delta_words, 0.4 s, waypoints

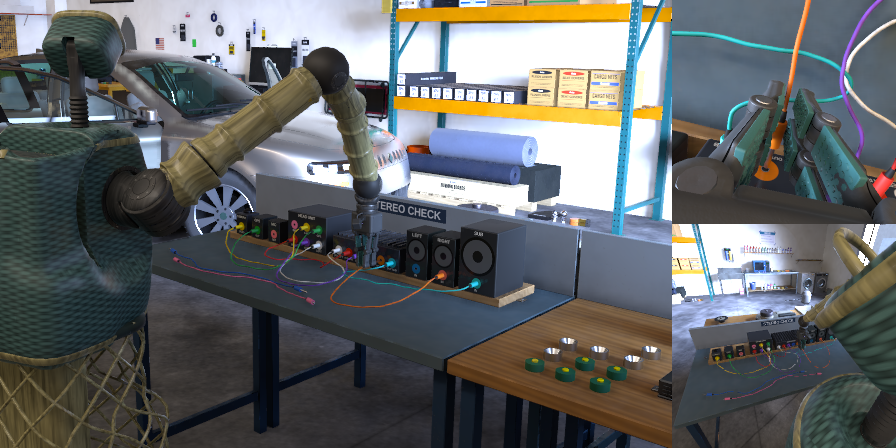R 96 641 2346, 0 100 -1, -73 0 68, 12. Camera 711, 0 22 98, 100 -1 0

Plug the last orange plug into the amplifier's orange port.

R right 7 away 7 close 11
